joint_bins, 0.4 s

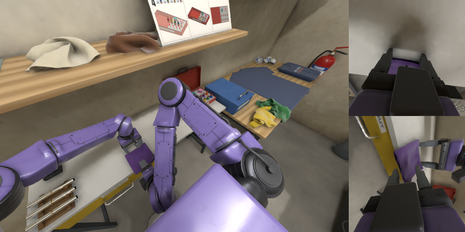R joints 106 3 46 141 -107 -118 99, 349 -56 37, 81 1 -59, 59 0 81, 46. L joints 100 -1 61 74 88 77 -133, 496 -62 13, 0 0 -100, -1 -100 0, 74. Torso joints 731. Base. Head -38 48. Camera 112 -49 616, 53 -41 -74, -62 -79 0

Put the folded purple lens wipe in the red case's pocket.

126 126 126 126 127 126 130 136 130 129 129 127 129 131 125 200 128 128 128 128 128 128
